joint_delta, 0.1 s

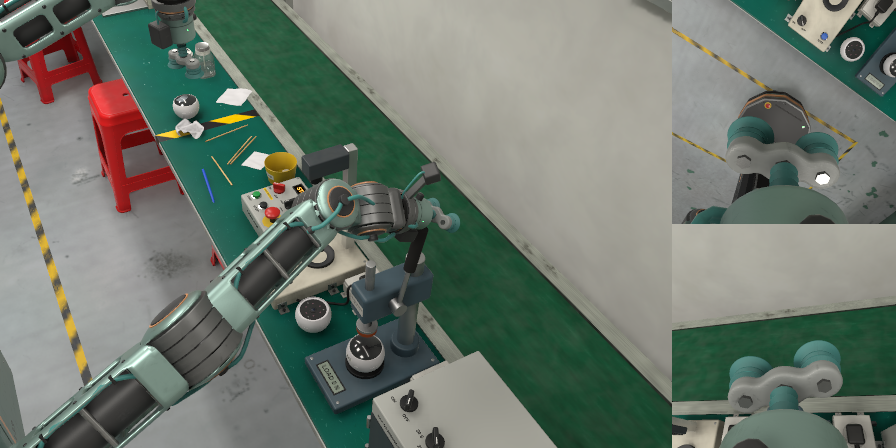R joints 117 -3 52 35 37 -11 138, 862 -75 415, 85 13 -52, 16 -99 1, 40. L joints 157 6 -4 57 -21 -100 -146, 562 300 573, 1 -1 -100, 34 -94 1, 40. Torso joints 615. Camera 310 -742 1192, 34 64 -69, 89 -46 1

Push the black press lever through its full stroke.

R531538523605529535519500 L502500500502500501500500
